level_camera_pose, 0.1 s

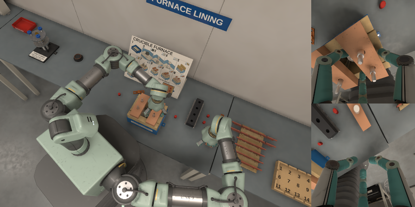R 312 971 274, -1 100 0, -2 0 -100, 32, tips 0 -24 147, 21 12 146, -21 12 147. L 50 1036 467, -5 100 -3, 90 3 -44, 76, tips 0 48 147, 38 -24 147, -38 -24 147. Base. Camera 1953, 5 89 45, 100 -6 0
R578743318499600500498500400032t500500500i500500500m500500500 L512759367495600497590503456076t500500500i500500500m500500500 B500500500

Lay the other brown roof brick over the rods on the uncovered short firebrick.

R590752328500600500490500401033 L512748367495600497590503456091t500506500i508497500m492497500
